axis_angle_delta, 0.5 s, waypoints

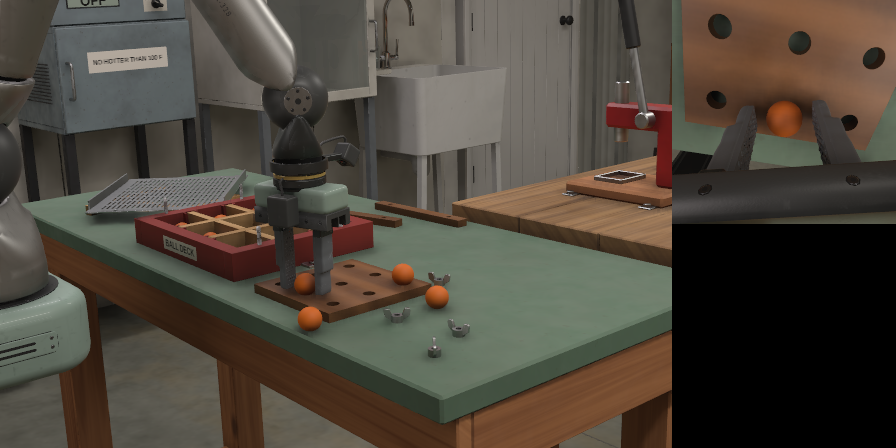R 354 -224 28, 0 0 -100, 27 -96 0, 44. Base. Camera -276 -1129 369, 58 78 -24, 79 -61 -5

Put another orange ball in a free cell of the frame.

position: 0.0 0.1 1.7; rotation: 0.28 -0.80 0.53 0.1; gripper: 1.8
base: 0.0 0.0 0.0
